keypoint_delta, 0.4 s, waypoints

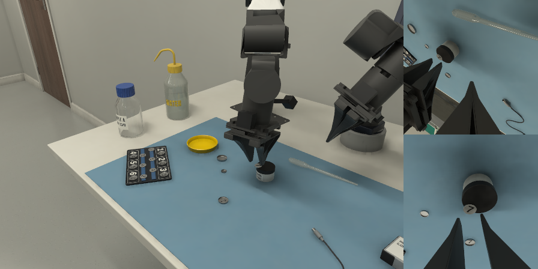R 105 357 571, -13 98 -16, 82 2 -57, 24. L 246 306 559, -61 79 -3, 60 43 -67, 0. Camera 409, -1 46 89, 100 3 0

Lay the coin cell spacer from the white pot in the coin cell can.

R501507501504501499495501503 L500500500500500500500500500
